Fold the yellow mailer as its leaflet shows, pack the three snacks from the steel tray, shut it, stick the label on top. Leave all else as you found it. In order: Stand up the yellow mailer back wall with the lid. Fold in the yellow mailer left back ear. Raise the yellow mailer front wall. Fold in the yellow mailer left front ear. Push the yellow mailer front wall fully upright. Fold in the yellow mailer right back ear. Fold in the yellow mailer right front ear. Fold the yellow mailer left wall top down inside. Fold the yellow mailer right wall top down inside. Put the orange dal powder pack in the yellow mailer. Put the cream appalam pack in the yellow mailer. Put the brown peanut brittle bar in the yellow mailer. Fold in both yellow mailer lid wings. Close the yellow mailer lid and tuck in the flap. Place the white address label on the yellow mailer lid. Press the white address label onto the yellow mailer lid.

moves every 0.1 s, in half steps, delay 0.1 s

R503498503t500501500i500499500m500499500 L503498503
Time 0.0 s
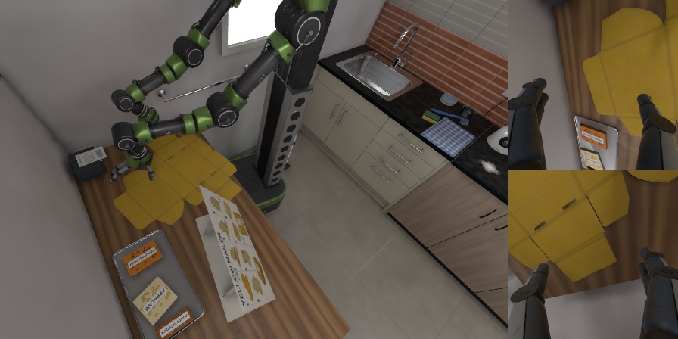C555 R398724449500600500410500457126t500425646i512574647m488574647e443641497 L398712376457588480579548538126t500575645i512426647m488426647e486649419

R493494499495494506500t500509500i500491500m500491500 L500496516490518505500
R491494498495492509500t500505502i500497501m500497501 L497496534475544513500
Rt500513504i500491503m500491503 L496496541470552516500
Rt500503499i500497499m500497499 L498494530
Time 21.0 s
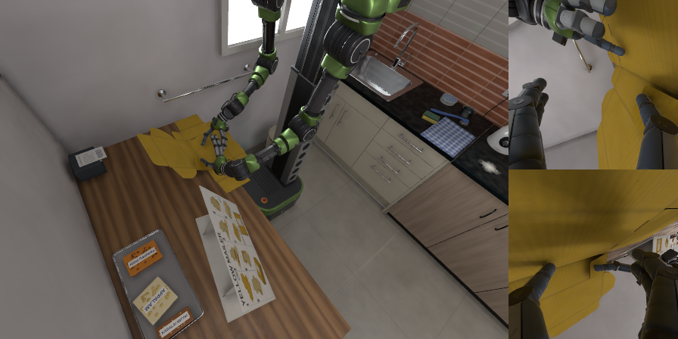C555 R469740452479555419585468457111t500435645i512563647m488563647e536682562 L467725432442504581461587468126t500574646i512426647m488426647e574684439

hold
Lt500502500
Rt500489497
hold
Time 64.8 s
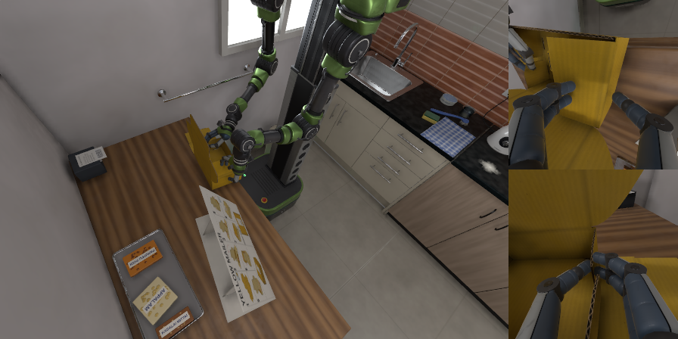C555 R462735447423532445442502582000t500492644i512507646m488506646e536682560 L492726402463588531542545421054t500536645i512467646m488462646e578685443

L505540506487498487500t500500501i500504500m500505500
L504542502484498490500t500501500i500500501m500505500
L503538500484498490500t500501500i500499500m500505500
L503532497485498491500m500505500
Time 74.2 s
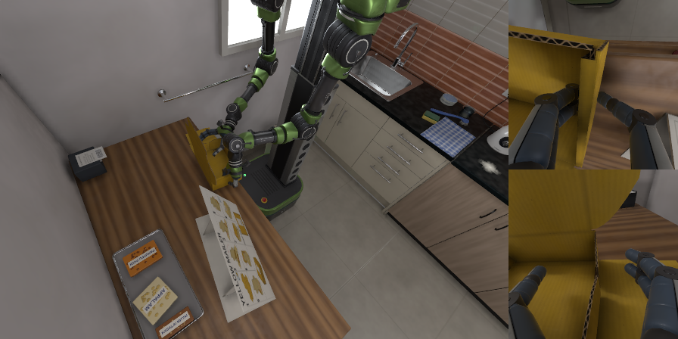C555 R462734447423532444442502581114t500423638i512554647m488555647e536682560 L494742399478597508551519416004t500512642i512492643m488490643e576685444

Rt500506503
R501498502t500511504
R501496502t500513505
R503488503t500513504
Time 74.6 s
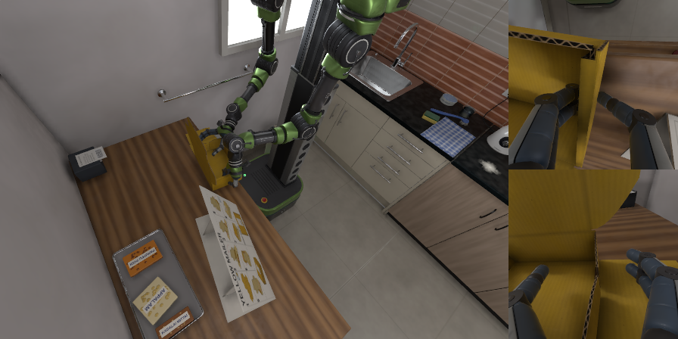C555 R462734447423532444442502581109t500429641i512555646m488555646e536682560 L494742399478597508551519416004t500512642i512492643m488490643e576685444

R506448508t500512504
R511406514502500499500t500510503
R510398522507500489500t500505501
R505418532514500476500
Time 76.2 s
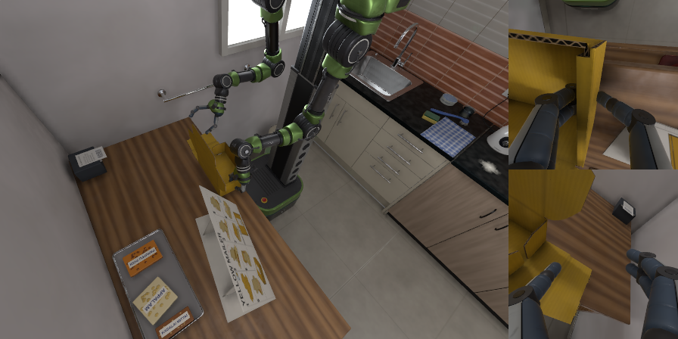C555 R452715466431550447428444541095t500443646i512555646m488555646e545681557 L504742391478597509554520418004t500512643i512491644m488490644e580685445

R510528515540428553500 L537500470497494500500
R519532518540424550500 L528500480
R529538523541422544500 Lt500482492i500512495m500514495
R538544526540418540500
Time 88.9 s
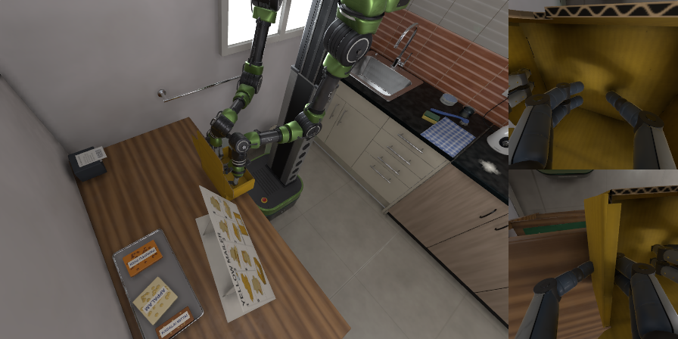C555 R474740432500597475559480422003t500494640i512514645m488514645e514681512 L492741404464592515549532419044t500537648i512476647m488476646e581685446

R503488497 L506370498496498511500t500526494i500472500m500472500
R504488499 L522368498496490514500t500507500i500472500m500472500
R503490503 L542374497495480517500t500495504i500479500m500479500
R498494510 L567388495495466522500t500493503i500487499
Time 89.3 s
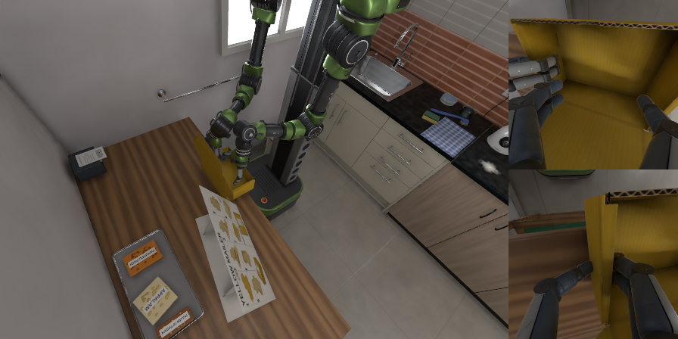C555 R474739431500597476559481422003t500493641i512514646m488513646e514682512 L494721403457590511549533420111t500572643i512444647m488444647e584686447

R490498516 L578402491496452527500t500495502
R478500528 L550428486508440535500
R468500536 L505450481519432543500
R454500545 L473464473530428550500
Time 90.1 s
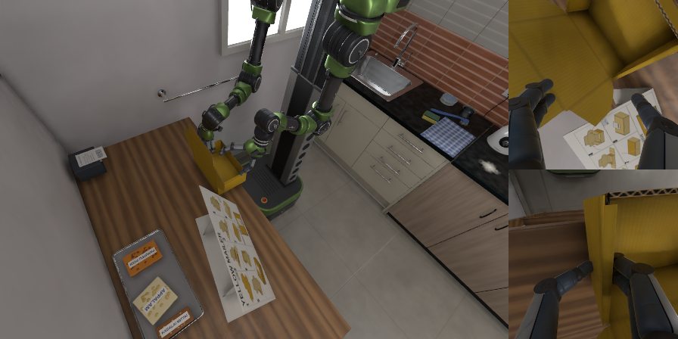C555 R462739442500597476559481422003t500493641i512513646m488513646e513683518 L497699395425563481566571477113t500566646i512435647m488436647e594685453

R422498527 L500476462544424542500
R421498517 L506480462546424538500
R422500509 L511486463549424535500
R429500501 L516492466549424532500
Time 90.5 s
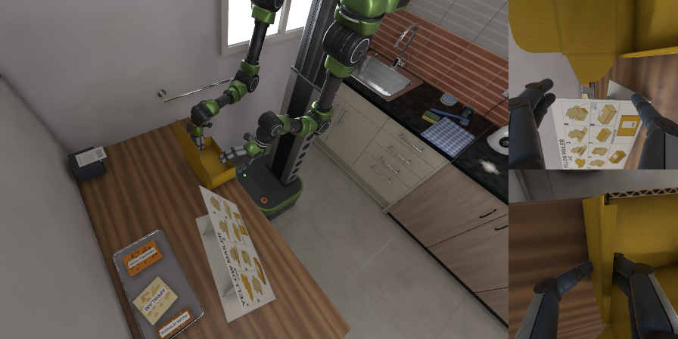C555 R448739446500597476559481422003t500493641i512513645m488513646e509682517 L497695388424552461546585524113t500566646i512435647m488436647e594685453

R439498498 L523496471552424530500
R453498496 L528500477555426527500
R469498497 L530504483558426525500
R483502498 L531508491559428522500
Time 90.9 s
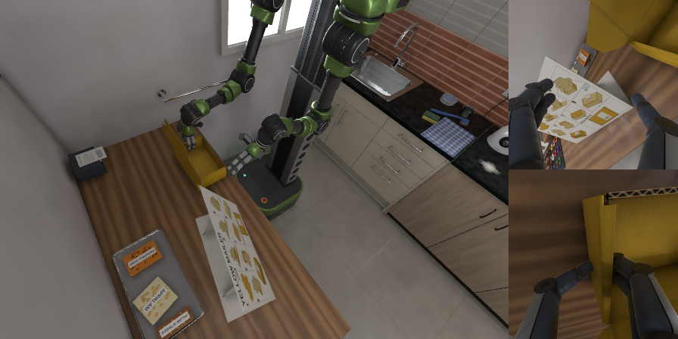C555 R438739446500597476559481422003t500493641i512513645m488513646e503680513 L501694382436555446512576563113t500566646i512435647m488436647e593685454

R494504499 L532510498562428520500
Rt500514492m500483492 L533512506565430517500
L534514514567432516500
R501500502 L532514523570436513500
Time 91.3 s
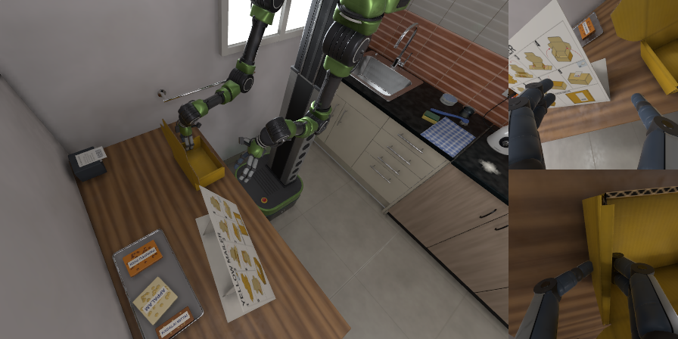C555 R436739445500597476559481422003t500493641i512513645m488513646e501679512 L506696382453569445472547584113t500566646i512435647m488436647e592685454

L531512532571438512500
L527508540574440510500
L524504545572444506500
L516502536552462504500
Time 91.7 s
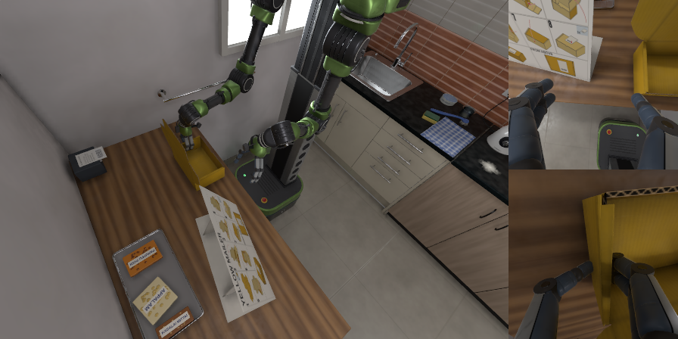C555 R436739445500597476559481422003t500493641i512513645m488513646e501679512 L512699387465586463439509579113t500566646i512435647m488436647e592685454

L509500521528480500500
hold
hold
hold
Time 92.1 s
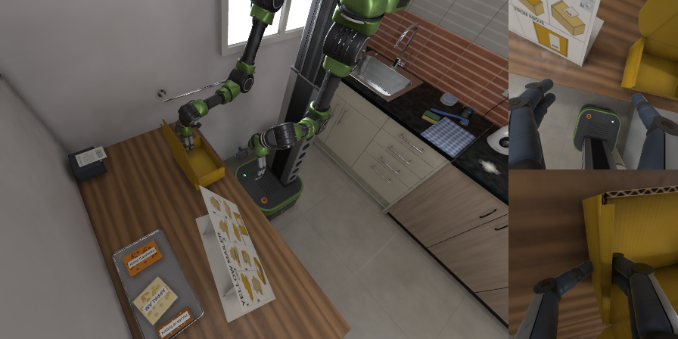C555 R436739445500597476559481422003t500493641i512513645m488513646e501679512 L513699391469592475429495571113t500566646i512435647m488436647e591685454

hold
hold
R503498503
R504498505
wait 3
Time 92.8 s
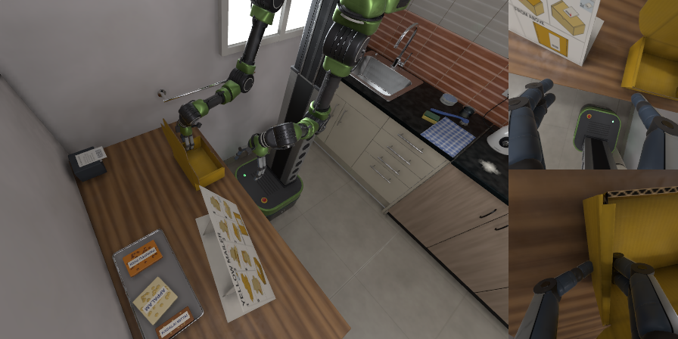C555 R437739445500597476559481422003t500493641i512513645m488513646e502679512 L513699391469592475429495571113t500566646i512435647m488436647e591685454

R501496502t500511494i500489495m500486494
R501496502500498500500t500504498i500496498m500495498
R501494502t500499500i500501500m500501500
Rt500498500i500502500m500502500
Rt500497500i500503500m500503500
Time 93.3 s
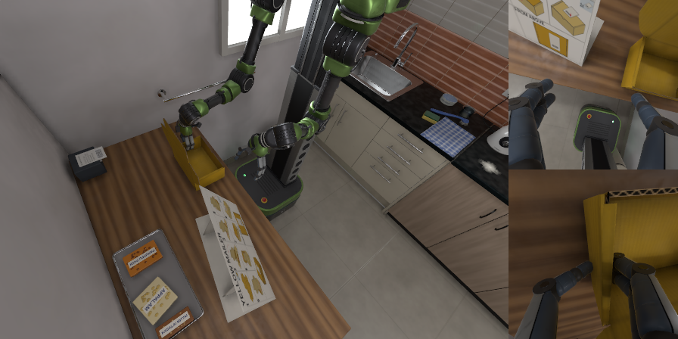C555 R437739446500597476560481422006t500492641i512515646m488515646e502679512 L513699391469592475429495571113t500566646i512435647m488436647e591685454

R501488502498500501500t500496500i500504500m500504500
R501450502494500505500t500484503i500512500m500513500
R503408503489500512500t500479504i500516501m500516500
R503374503484500515500t500481503
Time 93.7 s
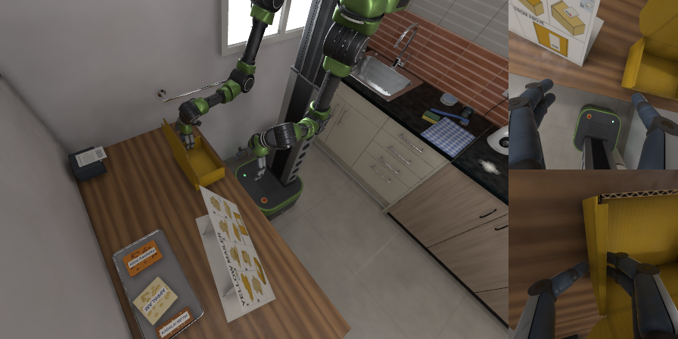C555 R436735445499597475560481423022t500483643i512522646m488522646e502680513 L513699391469592475429495571113t500566646i512435647m488436647e591685454

R509368508480500513500t500488502
R529388517468494502500
R555416530456486489500
R573436539444478481500
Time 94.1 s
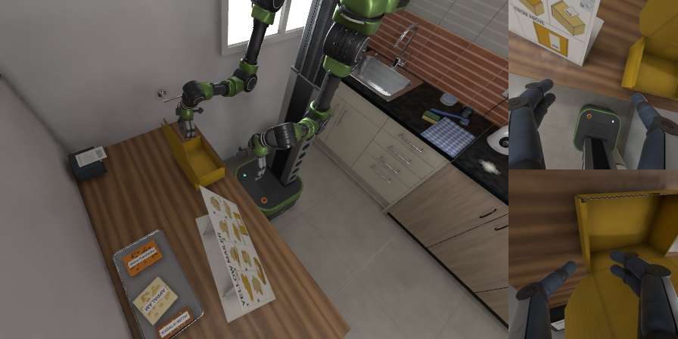C555 R439714447494592461563473427048t500467645i512532647m488533646e506682517 L513699391469592475430495571113t500566646i512435647m488436647e591685454

R577442538440480476500t500499500
R565456517439502469500
R548470490442528457500
R531482472446548446500
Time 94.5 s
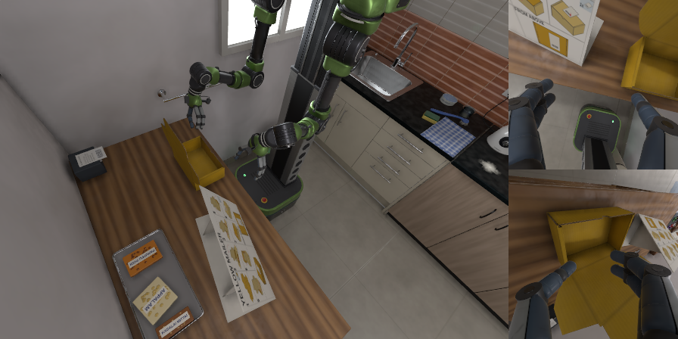C555 R451704451509573432560442445049t500466645i512533647m488533646e516685532 L513699391469592475430495571113t500566646i512435647m488436647e591685454

R523484471451554439500
R517482479454556437500
R513478487457556434500
R511478494462556430500
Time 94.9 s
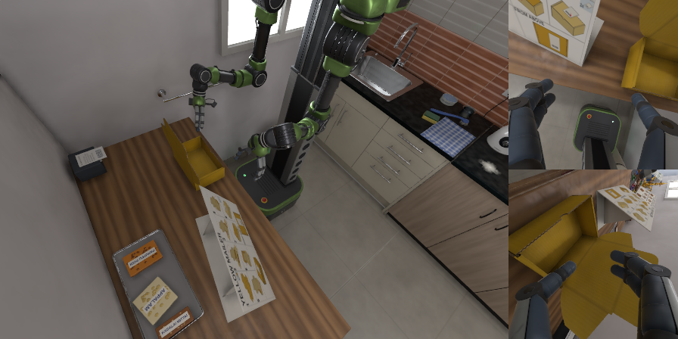C555 R455701445505547412517413454050t500466645i512533647m488533646e520686536 L513699391469592475430495571113t500566646i512435647m488436647e591685454

R507482499466554429500
R504488505470552427500
R501494507471550426500
R500500513471550423500
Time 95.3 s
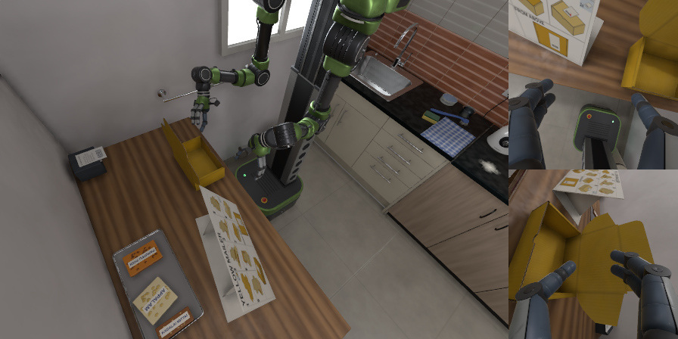C555 R456698445491530405467409475050t500466645i512533647m488533646e524686539 L513699391469592475430495571113t500566646i512435647m488436647e591685454

R503506516475548420500
R503510520478544418500
R505508522479542417500
R507506525481538415500
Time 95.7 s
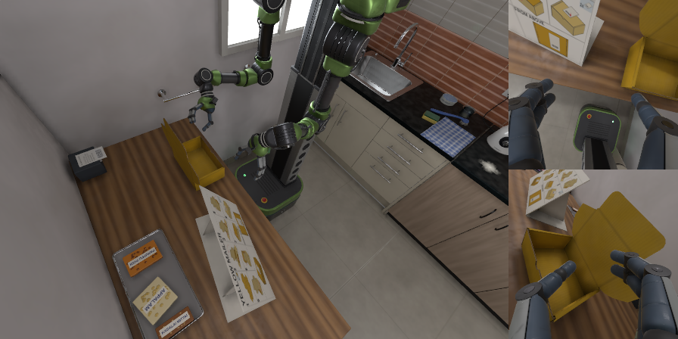C555 R455699447476524406425434502050t500466645i512533647m488533646e529685542 L513699391469592475430495571113t500566646i512435647m488436647e591685454

R510504525482536414500
R514502527481532413500
R516500526482528417500
R513500520486518442500
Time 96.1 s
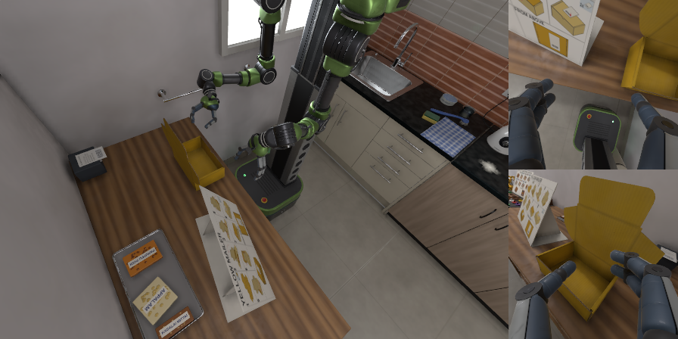C555 R457699451470528409405480525050t500466645i512533647m488533646e534685544 L513699391469592475429495571113t500566646i512435647m488436647e591685454

R506500511493510469500
R503500503
hold
hold
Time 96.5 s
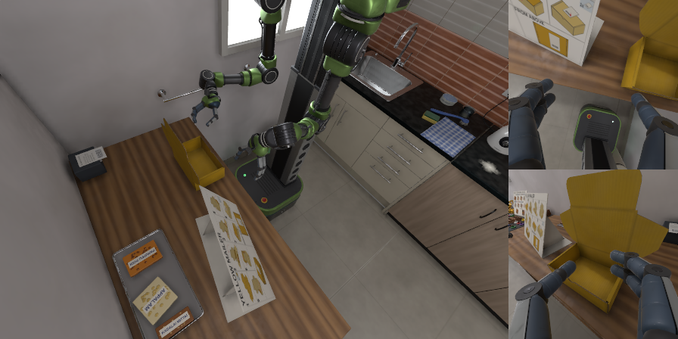C555 R457700453470531410405500532050t500466645i512533647m488533646e536685545 L513699391469592475429495571113t500566646i512435647m488436647e591685454

hold
R501490502e500490500 L501490502e501490502
R503474503e500476500 L501474502e501476502
R501454502e500460500 L501454502e500460500
R501440502e499450498 L503440500e497450497
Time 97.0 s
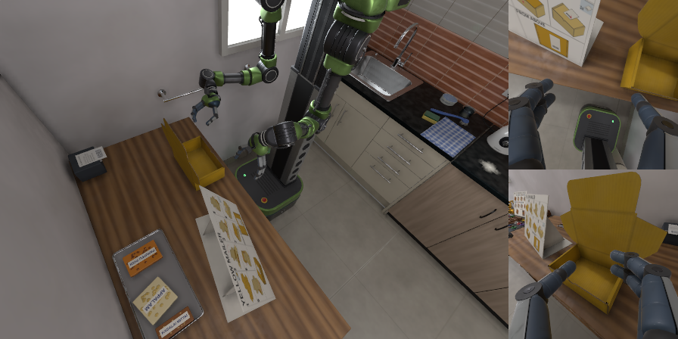C555 R457697453470531410405500532050t500466645i512533647m488533646e537683545 L513697391469592475429495571113t500566646i512435647m488436647e591684454

R503436500e499446498 L503434500e497446497
R503438500e499446498 L503438500e499446498
R503444500e500446500 L501444502e500446500
R501446502e500446500 L501446502e501446502
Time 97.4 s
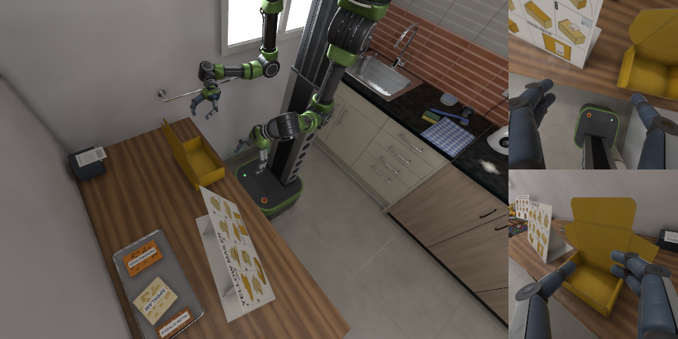C555 R458687453470531410405500532050t500466645i512533647m488533646e536674545 L513686391469592475429495571113t500566646i512435647m488436647e591675453

R501448502e500446500 L501448502e503446503
R503458503e500446500 L503458503e505446506
R503474503e500464500 L503474503e505464506
hold
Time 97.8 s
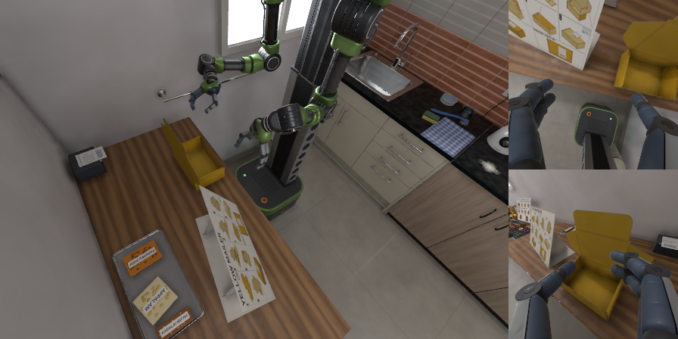C555 R458679453470531410405500532050t500466645i512533647m488533646e536665545 L513678391469592475429495571113t500566646i512435647m488436647e591666453

hold
hold
hold
hold
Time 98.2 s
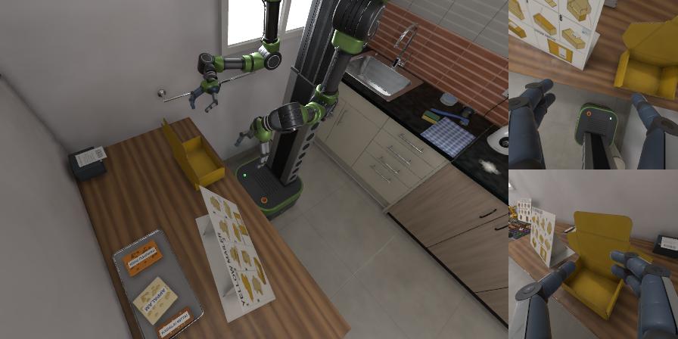C555 R458678453470531410405500532050t500466645i512533647m488533646e537663545 L513678391469592475429495571113t500566646i512435647m488436647e591664454

hold
B499502497
B498505491
R503498500 B496509484
B494513477
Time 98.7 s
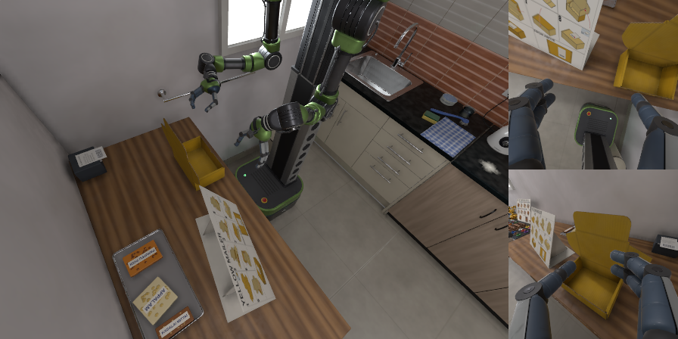C555 R458678454469531410406500533050t500466645i512533647m488533646e538663545 L512677391468592475430495571113t500566646i512435647m488436647e592664453

B492518469
B491522462
B489526456
B488530450
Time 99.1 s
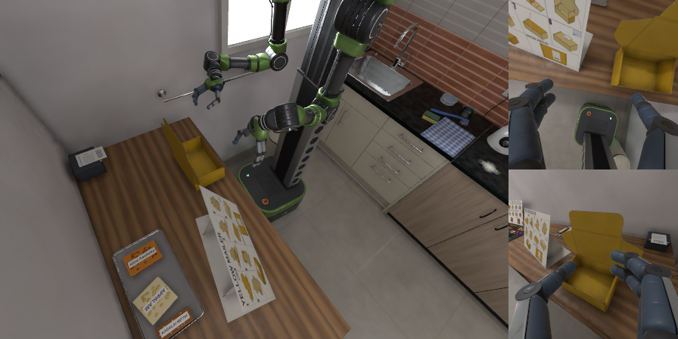C555 R460678460461531413409500541050t500466645i512533647m488533646e547663543 L509677393467592478436495577113t500566646i512435647m488436647e593664448

B486533443
B486536438
B485539433
B484542428
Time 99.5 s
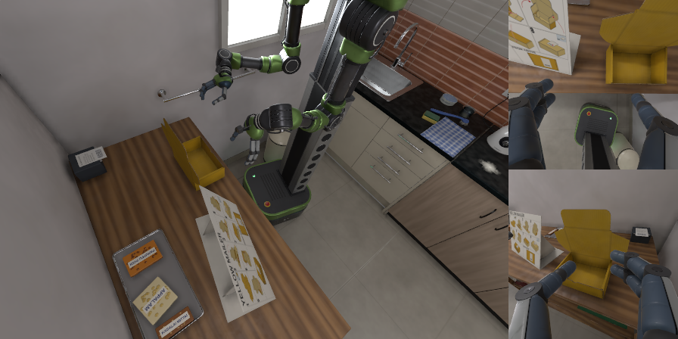C555 R466678470448531420416500554050t500466645i512533647m488533646e565663539 L504677396464592484449495586113t500566646i512435647m488436647e596664437

B482545424
B482547420
B482549417
B481550415
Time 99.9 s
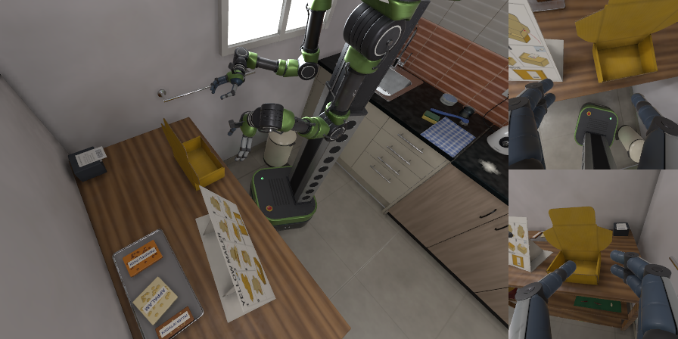C555 R477678482433531433429500571050t500466645i512533647m488533646e588663528 L498677401461592492469495595113t500566646i512435647m488436647e596664422

B481551413
B481552411
L500500498 B481553410
B480553410
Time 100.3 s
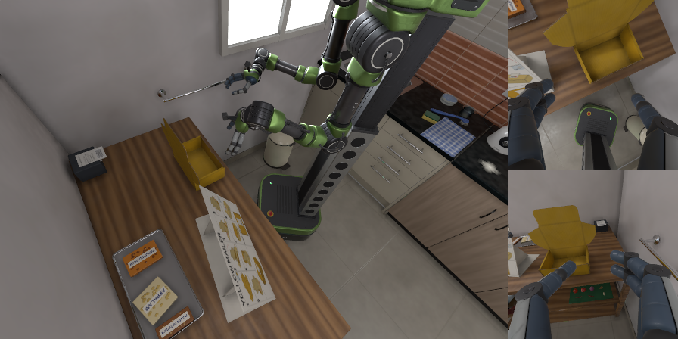C555 R492678493418531452449500586050t500466645i512533647m488533646e611663510 L493677409460592502493495600113t500566646i512435647m488436647e593664405

B480553411
B481552412
B481551413
B481550415
